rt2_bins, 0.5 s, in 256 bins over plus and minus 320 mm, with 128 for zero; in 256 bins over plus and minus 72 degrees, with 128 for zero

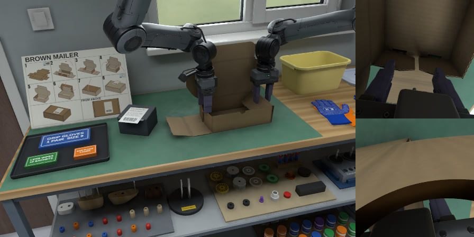R 331 -115 870, 0 1 -100, 9 -100 -1, 41. L 315 125 879, 0 1 -100, -100 -6 0, 65. Base. Camera -637 348 1376, 87 -10 -49, -15 -99 -6

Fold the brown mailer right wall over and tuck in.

0 127 132 121 127 128 128 136 128 128 128 128 128 128 76 128 128 128
